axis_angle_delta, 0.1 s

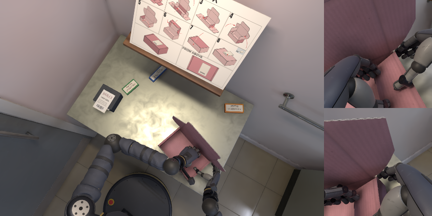R 537 -94 68, 25 77 -59, 81 -50 -30, 94, tips 13 -8 123, 20 96 126, 4 106 126, -13 107 122, -28 104 102. L 516 -31 71, -5 -27 -96, -99 12 2, 56, tips 15 -11 124, 21 -82 125, 4 -82 125, -13 -83 122, -27 -85 109. Base. Camera 434 114 1231, 17 13 -98, 63 -78 0

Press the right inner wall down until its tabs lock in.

right position: 0.1 -1.0 0.5; rotation: 0.36 0.92 -0.12 4.1; gripper: 9.6; thumb: 0.2 -0.3 0.1; index: 0.1 0.9 -0.1; middle: 0.0 0.0 0.0; ring: 0.0 0.0 0.0; little: 0.0 0.0 0.0
left position: 0.0 0.0 -0.4; rotation: 0.58 0.81 0.04 0.3; gripper: 5.6; thumb: 0.0 0.0 0.0; index: 0.0 -0.1 0.0; middle: 0.0 0.1 -0.1; little: 0.0 0.0 0.0
base: 0.0 0.0 0.0
